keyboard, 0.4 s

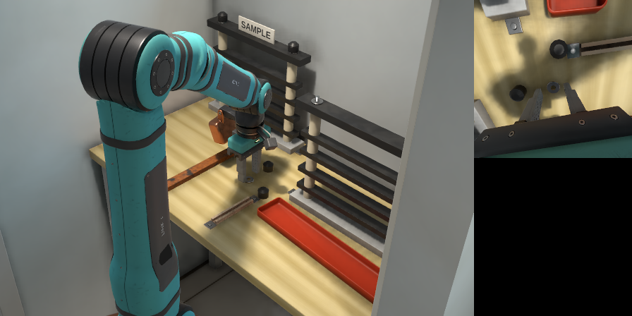R 34 921 1254, 0 100 0, -67 0 -74, 42. Camera 945, 0 57 82, 100 0 0

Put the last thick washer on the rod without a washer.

> a1 f7
